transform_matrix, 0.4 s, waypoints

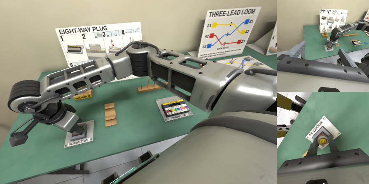R 347 113 49, -1 0 -100, 75 67 0, 33. L 207 334 387, 72 -47 -51, -58 -81 -8, 110. Base. Head -29 50. Camera 107 -37 444, 56 -31 -77, -48 -88 0
right matrix: -0.666 0.746 -0.005 0.347 0.746 0.666 0.001 0.113 0.005 -0.003 -1.000 0.049; gripper: 0.033
left matrix: 0.374 -0.582 0.722 0.207 -0.352 -0.809 -0.470 0.334 0.858 -0.078 -0.508 0.387; gripper: 0.110
base: 0.000 0.000 0.000
head: -0.500 0.881

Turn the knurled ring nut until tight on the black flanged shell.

right matrix: 0.049 0.999 -0.003 0.347 0.999 -0.049 0.005 0.113 0.004 -0.004 -1.000 0.049; gripper: 0.029
head: -0.498 0.880
